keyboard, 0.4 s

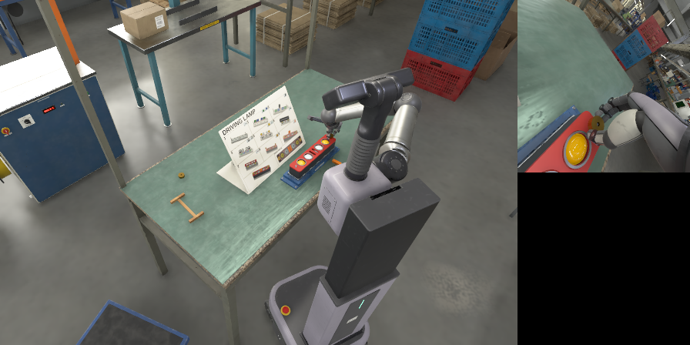R 344 1021 1180, 0 100 0, 60 0 80, 23, tips 13 19 105, 20 54 105, 5 55 105, -9 36 47. Base. Camera 1915, 1 74 68, 100 -1 0

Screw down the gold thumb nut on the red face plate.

> a1 q37 z12 thumb -1 -7 -1 index 0 8 0 middle 0 5 0 ring 0 -1 4
